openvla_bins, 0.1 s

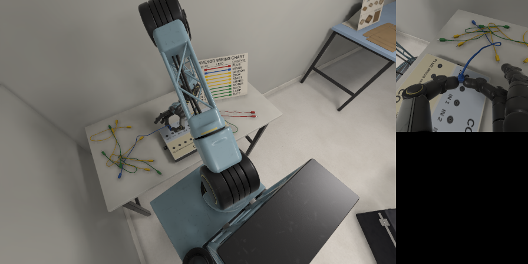R -168 -18 1025, -45 84 29, -78 -53 34, 6, tips 0 -18 157, 30 95 176, 0 12 159, -30 95 176. Base. Head -37 58. Camera 969, 0 -53 -85

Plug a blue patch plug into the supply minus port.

128 129 129 127 127 128 0 128 128 128 128 128 128 128 128 128 128 128 128 128 128 128 128 128
